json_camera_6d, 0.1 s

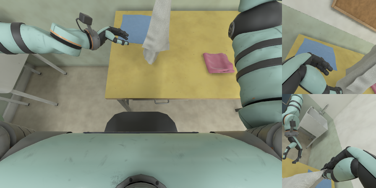R 67 -328 201, -12 26 96, -89 -45 1, 0, tips 11 38 104, 19 40 105, 3 40 106. L -62 -225 387, 92 11 37, 12 84 -54, 40, tips 13 -13 104, 18 -66 105, 3 -66 105. Base. Head 0 63. Camera 1325, 0 -32 -95
{"right": {"position": [0.067, -0.328, 0.201], "rotation": [-0.433, 0.854, -0.287, -0.893, -0.449, 0.011], "gripper": 0.000, "thumb": [0.011, 0.038, 0.104], "index": [0.019, 0.040, 0.105], "middle": [0.003, 0.040, 0.106]}, "left": {"position": [-0.062, -0.225, 0.387], "rotation": [0.371, -0.539, -0.756, 0.120, 0.835, -0.537], "gripper": 0.040, "thumb": [0.013, -0.013, 0.104], "index": [0.018, -0.066, 0.105], "middle": [0.003, -0.066, 0.105]}, "base": [0.000, 0.000, 0.000], "head": [-0.001, 1.100]}

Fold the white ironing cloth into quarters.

{"right": {"position": [0.067, -0.328, 0.201], "rotation": [-0.433, 0.854, -0.287, -0.893, -0.450, 0.011], "gripper": 0.000, "thumb": [0.018, 0.070, 0.084], "index": [0.014, 0.017, 0.091], "middle": [0.005, 0.026, 0.097]}, "left": {"position": [-0.062, -0.224, 0.387], "rotation": [0.371, -0.539, -0.756, 0.120, 0.835, -0.537], "gripper": 0.040, "thumb": [0.013, -0.013, 0.104], "index": [0.018, -0.066, 0.105], "middle": [0.003, -0.066, 0.105]}, "base": [0.000, 0.000, 0.000], "head": [-0.002, 1.099]}
